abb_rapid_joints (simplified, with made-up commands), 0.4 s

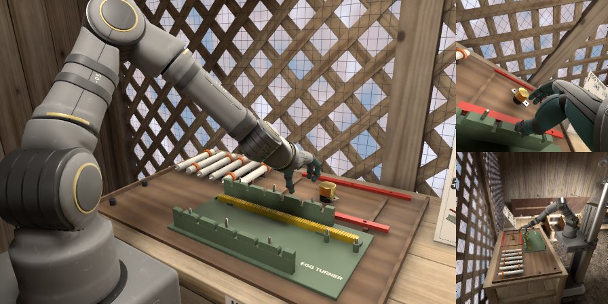R joints -29 39 -51 118 -41 -32 71, 558 -112 956, 33 7 -94, 90 -34 29, 48, tips 13 9 105, 18 70 106, 3 70 106. Torso joints 593. Base. Camera -118 -438 1300, 74 59 -34, 61 -79 -4
MoveAbsJ [-28.9,38.6,-51.5,118.5,-41.4,-31.7,71.2], v10, fine, tool0;
g_MoveTo 48.4;
Set_thumb [12.8,9.3,105.0];
Set_index [17.8,70.2,105.7];
Set_middle [3.2,70.4,105.8];
Set_torso [592.9];
Set_base [0.0,0.0,0.0];

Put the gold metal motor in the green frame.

MoveAbsJ [-15.0,47.0,-29.6,83.9,-32.5,18.6,87.0], v400, fine, tool0;
g_MoveTo 56.0;
Set_thumb [12.9,5.0,104.5];
Set_index [17.8,73.1,105.6];
Set_middle [3.2,74.2,105.7];
